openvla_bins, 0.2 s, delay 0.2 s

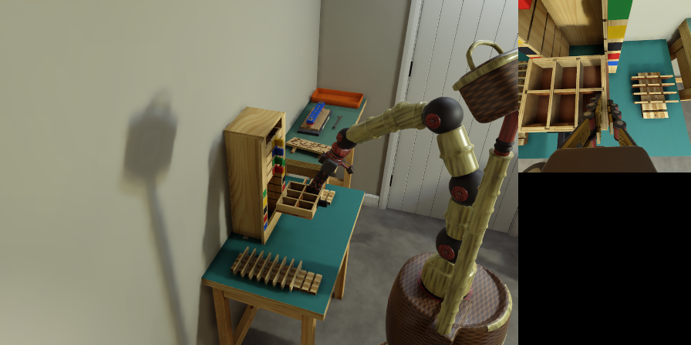R 231 60 1811, -37 68 64, 36 -52 77, 8. Base. Camera 1268, -3 -82 -56

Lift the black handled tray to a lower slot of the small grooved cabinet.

124 127 129 128 128 128 0 128 128 128
